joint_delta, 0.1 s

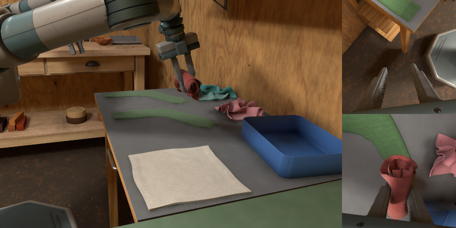R joints 120 55 -113 112 -91 79 -21, 622 -340 943, 30 -8 -95, 92 -23 31, 29. L joints 112 81 -88 134 110 -84 1, 422 335 971, 19 -29 -94, -82 -57 0, 48. Torso joints 567. Base. Camera 76 -1135 1203, 48 80 -35, 86 -51 3

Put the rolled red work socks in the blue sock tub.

R506545490478477492447499 B500500500
